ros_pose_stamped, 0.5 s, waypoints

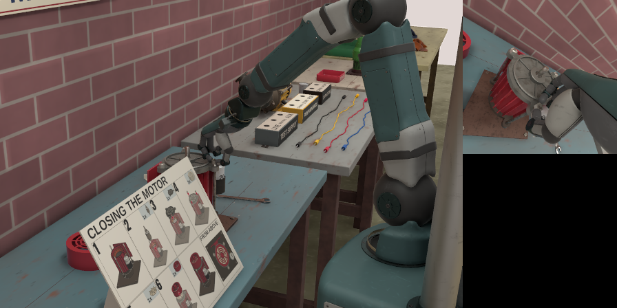R 557 -105 187, 0 -1 -100, 97 -23 0, 7, tips 19 32 106, 18 63 108, 7 45 77. Base. Camera -236 1032 720, 52 -79 -34, -83 -56 2
pose: {position: {x: 0.5567, y: -0.1054, z: 0.1873}, orientation: {x: 0.784, y: 0.621, z: -0.002, w: 0.002}}
gripper: {position: 0.0071}
thumb: {thumb_x: 0.0192, thumb_y: 0.0316, thumb_z: 0.1061}
index: {index_x: 0.0182, index_y: 0.0627, index_z: 0.1081}
middle: {middle_x: 0.0068, middle_y: 0.0449, middle_z: 0.0771}
base: {forward: 0.0000, left: 0.0000, turn_left: 0.000}

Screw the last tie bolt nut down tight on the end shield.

pose: {position: {x: 0.5566, y: -0.1055, z: 0.1874}, orientation: {x: 0.784, y: 0.620, z: 0.000, w: 0.001}}
gripper: {position: 0.0013}
thumb: {thumb_x: 0.0079, thumb_y: 0.0356, thumb_z: 0.1052}
index: {index_x: 0.0282, index_y: 0.0571, index_z: 0.1073}
middle: {middle_x: 0.0068, middle_y: 0.0448, middle_z: 0.0772}
base: {forward: 0.0001, left: 0.0000, turn_left: 0.000}
